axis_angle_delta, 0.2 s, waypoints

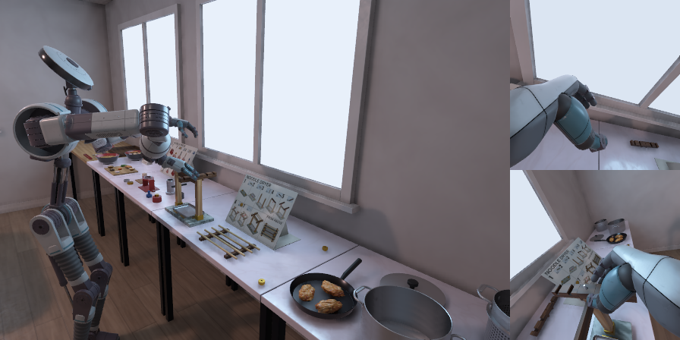R 599 104 1089, 65 42 -63, 56 -83 3, 29, tips 21 34 152, 29 84 154, 6 84 154. L 519 634 1225, 60 -44 -67, -58 -81 1, 75, tips 22 -11 153, 29 -104 154, 6 -109 154. Base. Camera 817 -1615 1577, 7 96 -26, 100 -6 3

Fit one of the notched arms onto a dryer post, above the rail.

right position: -1.3 -1.1 2.3; rotation: 0.29 0.96 0.07 0.2; gripper: 4.7; thumb: 0.0 -1.0 0.1; index: 0.0 0.8 0.0; middle: 0.0 0.7 0.1
left position: 4.6 -3.2 -1.4; rotation: 0.65 0.46 -0.60 1.7; gripper: 5.6; thumb: 0.0 -1.2 0.0; index: 0.1 1.0 0.0; middle: 0.0 1.2 0.0
base: 0.0 0.0 0.0
